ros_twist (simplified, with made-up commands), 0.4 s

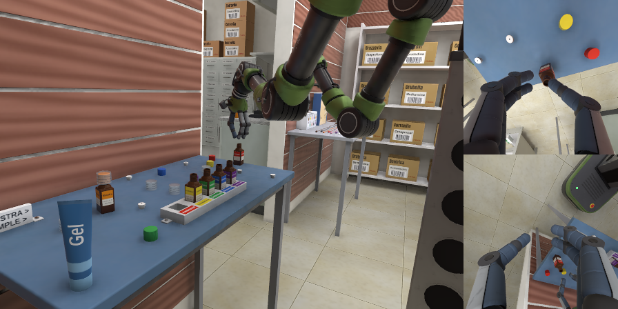R 501 -376 999, -5 5 -100, -70 71 7, 33, tips 0 -25 146, 12 24 146, -12 24 146. L 620 -122 911, -8 2 -100, 97 -21 -8, 23, tips 0 21 145, 12 -20 146, -12 -20 146. Base. Camera -155 765 1091, 66 -72 -22, -73 -68 4

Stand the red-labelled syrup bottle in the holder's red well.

right_twist: {linear: {x: -0.001, y: 0.001, z: -0.003}, angular: {x: 0.00, y: 0.00, z: 0.00}}
right_gripper: {position: 0.033}
right_thumb: {thumb_x: 0.000, thumb_y: 0.000, thumb_z: 0.000}
right_index: {index_x: 0.000, index_y: 0.000, index_z: 0.000}
right_middle: {middle_x: 0.000, middle_y: 0.000, middle_z: 0.000}
left_twist: {linear: {x: 0.000, y: 0.000, z: -0.001}, angular: {x: 0.00, y: 0.00, z: 0.00}}
left_gripper: {position: 0.023}
left_thumb: {thumb_x: 0.000, thumb_y: 0.000, thumb_z: 0.000}
left_index: {index_x: 0.000, index_y: 0.000, index_z: 0.000}
left_middle: {middle_x: 0.000, middle_y: 0.000, middle_z: 0.000}
cmd_vel: {linear: {x: 0.000, y: 0.000}, angular: {z: 0.000}}
